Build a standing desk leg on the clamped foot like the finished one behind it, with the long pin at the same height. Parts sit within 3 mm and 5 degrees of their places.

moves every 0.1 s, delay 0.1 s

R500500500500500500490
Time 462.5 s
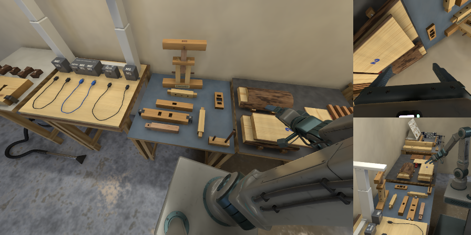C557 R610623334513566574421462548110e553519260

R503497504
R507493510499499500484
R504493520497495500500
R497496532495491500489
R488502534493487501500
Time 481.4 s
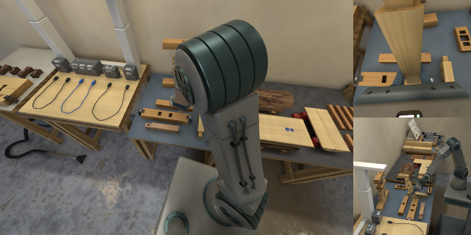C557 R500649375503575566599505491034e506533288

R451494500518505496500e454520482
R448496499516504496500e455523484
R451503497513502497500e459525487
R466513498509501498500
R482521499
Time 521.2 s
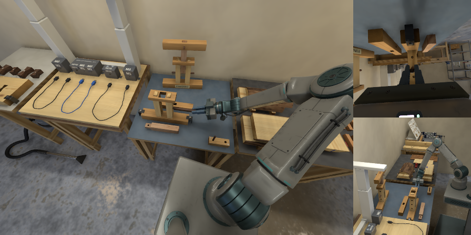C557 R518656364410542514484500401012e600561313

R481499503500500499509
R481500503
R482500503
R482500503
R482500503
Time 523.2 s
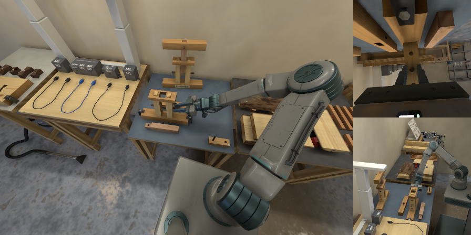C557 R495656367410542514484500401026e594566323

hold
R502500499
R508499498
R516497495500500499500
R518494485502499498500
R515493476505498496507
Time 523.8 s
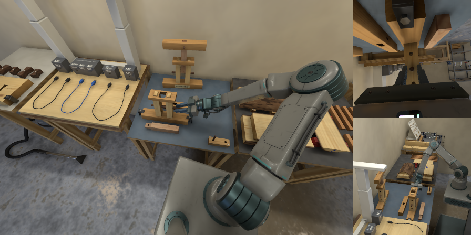C557 R500655364411543514485502401026e595563319

R507495477508495493500
R499498482511493490512
R496500487513492488500
R497500490513491488506
R497500491512491488500
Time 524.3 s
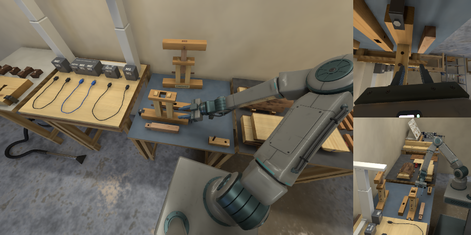C557 R501653356417554514497521402046e593553312

R496500492512490488506
R497500493512490489500
R498501493511489489507
R498501493510489489500
R498500493510489488500
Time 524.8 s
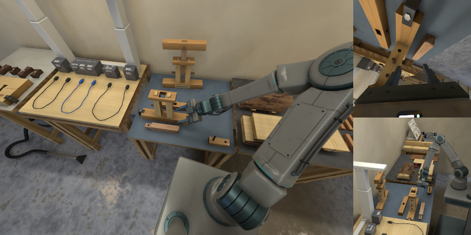C557 R500654352427568512522540411058e583544309

R498500493510488488500
R498500494510488489500
R498501494509487489500
R498501493509487489500
R497500493508487489500
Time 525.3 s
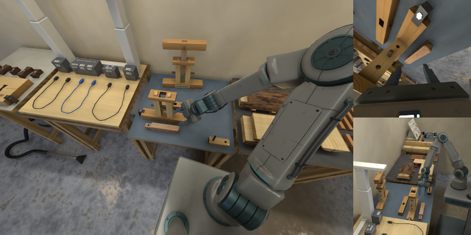C557 R499653349440580511550547427058e569536305

R498500493508487489500
R498500493507486489500
R498500492507485489500
R498499492506485489500
R498499492506485489500
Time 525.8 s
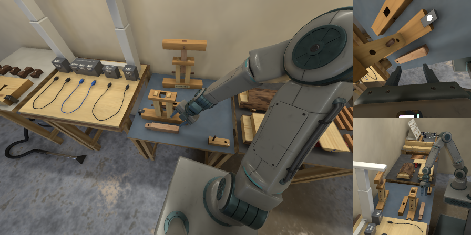C557 R498653344456589509577543453058e554529299

R497499492505485489500
R497500492505485490500
R497499492504485490500
R497499491503484490500
R496499491503484490500
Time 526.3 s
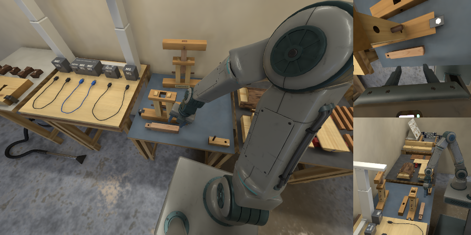C557 R496652341470595507592531478058e542526293

R497499491503484490500
R497499491502484490500
R496499491501484490500
R495499491501483490500
R495498491501483490500
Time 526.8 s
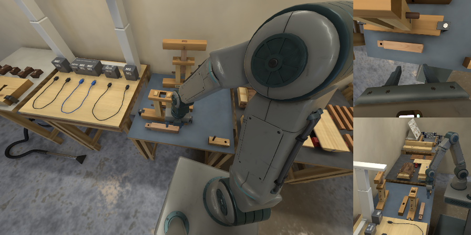C557 R494651336486599504599514508058e534525290

R495498490500484490500
R494498490499484490500
R493498490498483491500
R493498489498483491500
R492498489498484491500
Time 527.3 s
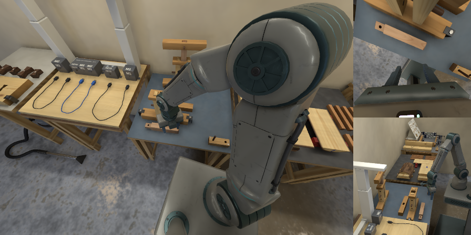C557 R490650330503600502592496538058e528526290

R490498489497484491500
R489498489496483491500
R489498490495483491500
R487497490495484491500
R485497490494484491500
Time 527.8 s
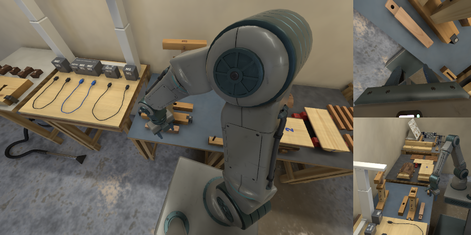C557 R485649325521598499574485565058e521529292

R483498490494484492500
R481498492494484492500
R478498494493484492500
R474499497492485492500
R471500502492485492500
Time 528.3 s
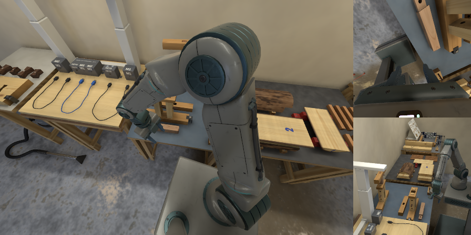C557 R474648321537593496549484586058e510536299

R470501507492486492500
R481501506495491495500
R494501502
R501500499500500500500
hold
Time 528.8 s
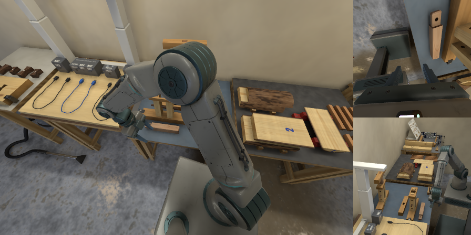C557 R464648322546589495533488594058e502543304

R498501504499499500500
R491503519496494497500
R485507536493490494500
R489512548492489494500
R498514551494491495500
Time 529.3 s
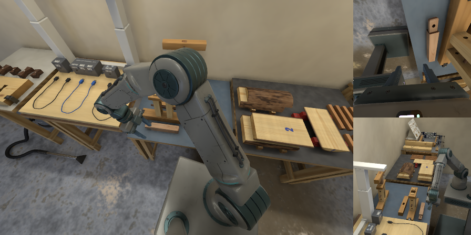C557 R460650332552585494523493597058e497554312

R505520546496494497500
R507527536498497498500
R509526520
R508520507500499500500
R504510500
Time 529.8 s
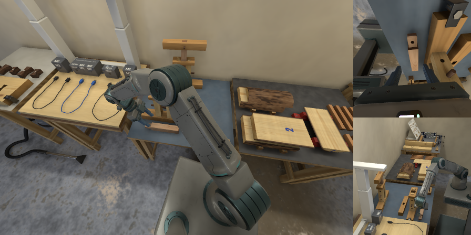C557 R462662351557582493515498599058e494567321

R501504499
hold
hold
hold
R502505500
R505513499
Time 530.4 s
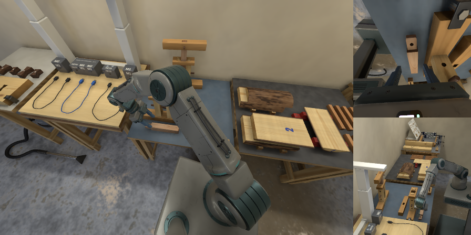C557 R463664351556582493515498599058e494567321

R509524499
R511530498
R510529498
R508524499
R506517499
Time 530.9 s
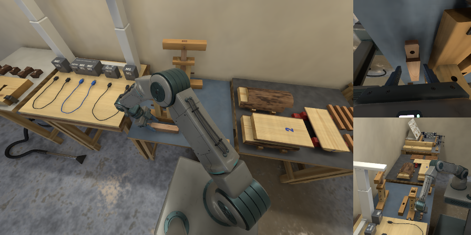C557 R467677350557582493515498599058e493573324

R505512499
hold
hold
hold
R500500500500500500460
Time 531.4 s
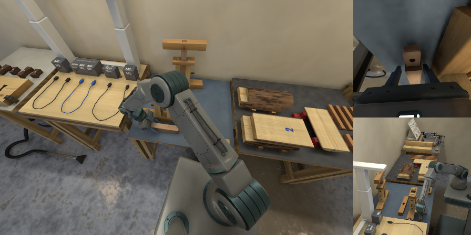C557 R469681350556582493515498599058e493574325

R500500500500500500460
R500500500500500500460
R500500499500500500490
R500500499500500500490
R500500500500500500490
hold
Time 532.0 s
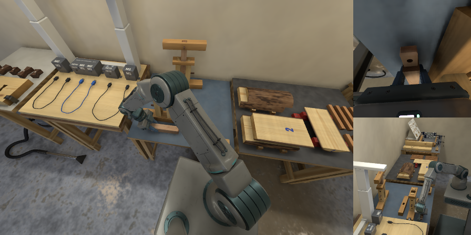C557 R469681350557582494515498599034e493574325

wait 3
R501491500
R501482500501500500500
R501470499504502500500e509478493
R502463498508504500500
R504466499512507501500
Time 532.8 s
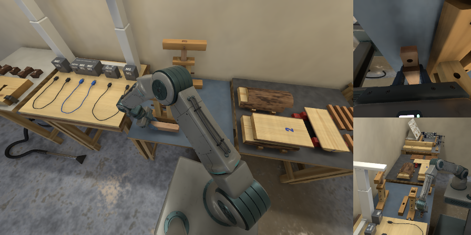C557 R470670350556583497518492598034e496565321

R504474499515508501500
R504480499516509502500
R503481499516509503500
R504482499516509503500
R504482498516509503500
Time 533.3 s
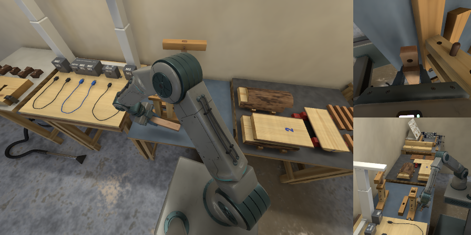C557 R472659349552585512534466588034e499551311

R504482498516509504500
R504481498516508505500
R505481498515508506500
R505480498515509506500
R505479497515509506500
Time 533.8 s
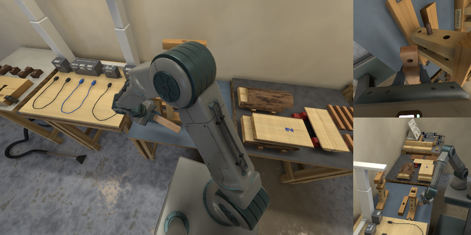C557 R474649348546584529552448568034e502540299

R505479497515509507500
R505478498515509508500
R506477499514509508500
R505476499514508508500
R505475500514508509500
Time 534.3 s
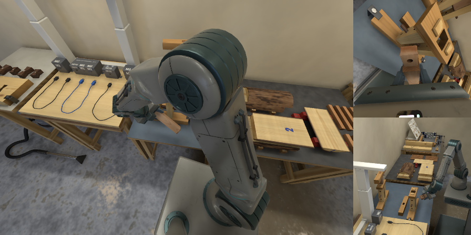C557 R477637347539581544570443543034e509531287

R505474500514508510500
R506473501513508510500
R505471502513508510500
R505470504513508511500
R505469504513507511500
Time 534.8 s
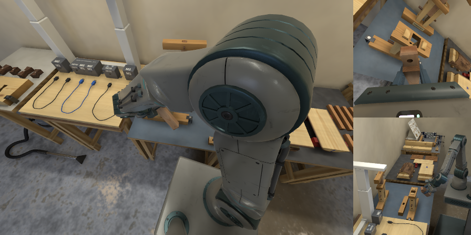C557 R480622348531575558586451518034e519524276

R505467505513507512500
R505465506512507512500
R506464508512507513500
R505462510512507513500
R504460513511506513500
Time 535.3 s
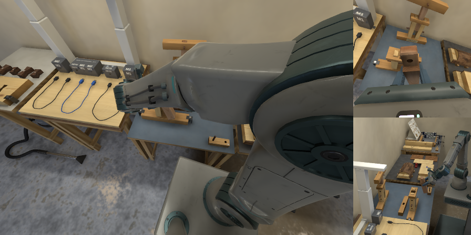C557 R482603351522567571596472497034e531520267

R503458518511506514500
R501459524511505515500
R496468535510505514500
R492481542508504512500
R492502534505502507500
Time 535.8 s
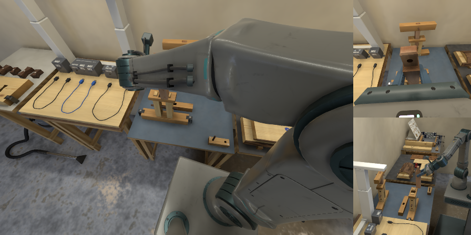C557 R481585369512558580599500484034e534519266

R496517518503501503500
R499521506
R499517501
R500509500
hold
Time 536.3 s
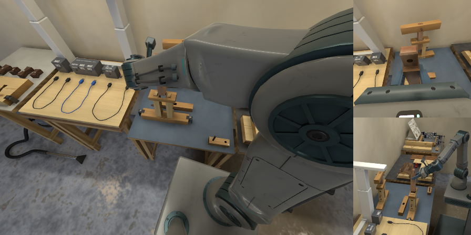C557 R480593372512557581599502484034e529521271

hold
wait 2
R500501499500500501500
R500503499
R501505500
R501505500
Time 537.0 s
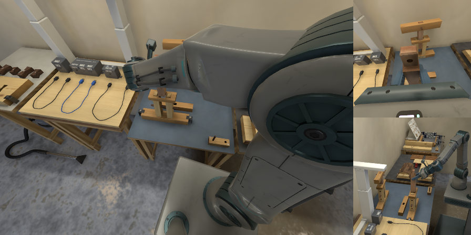C557 R480594371511557581599503484034e529521271

R501505500
R500505500
R500506500
R500506500
R500505499
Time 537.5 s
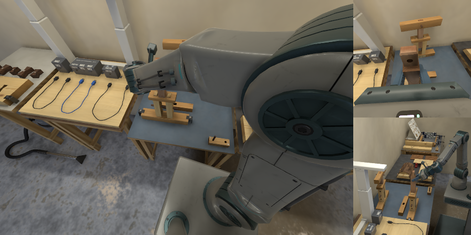C557 R480598372512557581599503484034e528521272

hold
hold
R500500500
R500504500
R500508501501499500500
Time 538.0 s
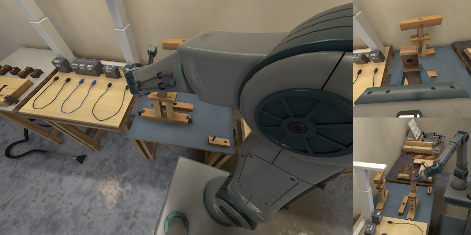C557 R480599371512557581599503484034e528521272

R500512501
R500515500500500500500
R500520499
R500522500
R501522500
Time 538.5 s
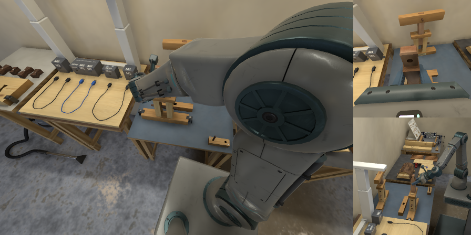C557 R480609372511557582599503485034e524523276

R501522500
R500520500
R500518500
R500514499
R500509499
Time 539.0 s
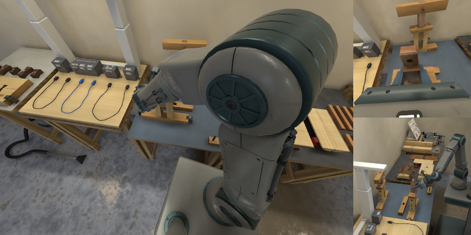C557 R480618372511557581599503485034e519525280

R500504500
hold
hold
R501501500500500500514
hold
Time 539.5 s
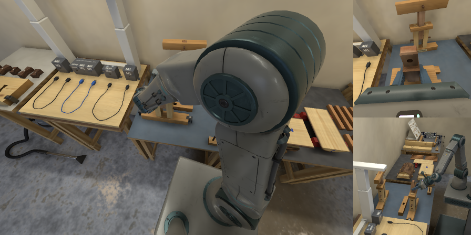C557 R480619372511557582599503485045e518526281

hold
hold
hold
R499498493
R497495484
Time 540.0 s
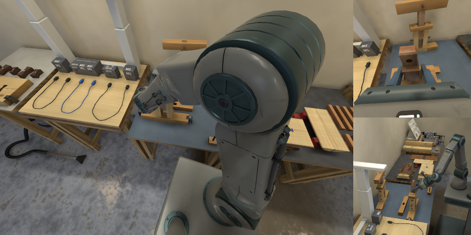C557 R480619371511557581599503485048e519525280

R492486476
R488476472500500500504
R484464483499499499500
R481455500498498499504
R480453515497496498500
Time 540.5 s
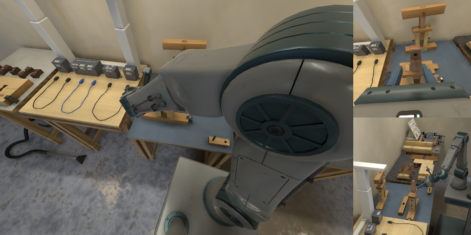C557 R472602363510558581599501487056e525522272

R479453521497494497504
R481454525496493497500
R482457529496492497504
R486464537496492497500
R491471543495491497504
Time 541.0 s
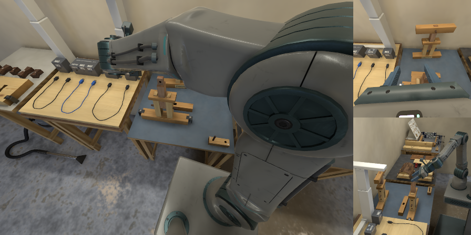C557 R463581376504563578600495499064e525523276

R498484549495490496500
R505497552495489496500
R510511551495488496500
R514520548495488496500
R518527543495487496500
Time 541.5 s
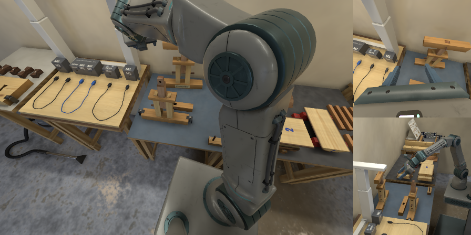C557 R466581403495570571597488519068e522529293

R520533538495485496500
R522539530495484496500
R524543521494484496500
R524546510494483496500
R523546501494482497500
